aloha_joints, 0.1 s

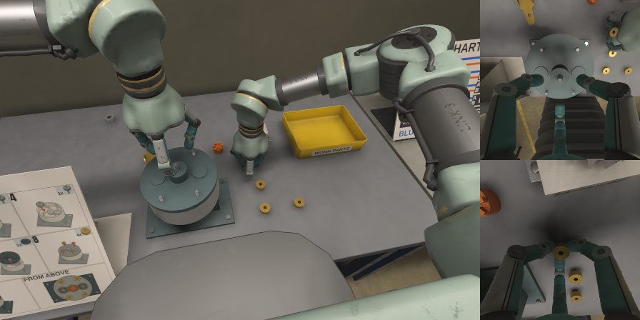R joints 93 24 -117 97 -112 76 1, 498 -116 16, 0 0 -100, -65 -76 0, 21, tips 0 -17 145, 16 11 146, -16 9 146. L joints 106 25 -92 115 -109 107 -4, 406 63 226, 0 0 -100, 49 -87 0, 60, tips 0 38 147, 33 -19 147, -33 -19 147. Torso joints 347. Camera 100 -14 574, 60 -11 -79, -18 -98 0
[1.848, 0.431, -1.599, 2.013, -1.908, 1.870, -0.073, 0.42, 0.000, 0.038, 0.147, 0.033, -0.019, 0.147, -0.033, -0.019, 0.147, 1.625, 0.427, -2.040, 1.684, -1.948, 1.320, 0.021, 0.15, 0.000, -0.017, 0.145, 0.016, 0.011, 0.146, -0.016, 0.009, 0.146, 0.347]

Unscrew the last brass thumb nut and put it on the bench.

[1.803, 0.432, -1.623, 2.035, -1.948, 1.837, -0.040, 0.42, 0.000, 0.038, 0.147, 0.033, -0.019, 0.147, -0.033, -0.019, 0.147, 1.625, 0.426, -2.040, 1.684, -1.947, 1.320, 0.020, 0.05, 0.000, -0.017, 0.145, 0.015, 0.010, 0.145, -0.015, 0.008, 0.145, 0.347]
